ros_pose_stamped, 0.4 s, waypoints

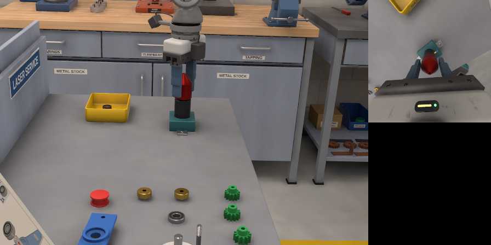R 624 -316 93, 0 0 -100, -83 -56 0, 47. Camera 1102 703 453, -40 -84 -37, -91 42 4
pose: {position: {x: 0.6242, y: -0.3163, z: 0.0935}, orientation: {x: 0.884, y: -0.468, z: -0.001, w: 0.002}}
gripper: {position: 0.0470}

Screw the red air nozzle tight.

pose: {position: {x: 0.6247, y: -0.3166, z: 0.0929}, orientation: {x: 0.883, y: -0.470, z: 0.000, w: 0.002}}
gripper: {position: 0.0301}
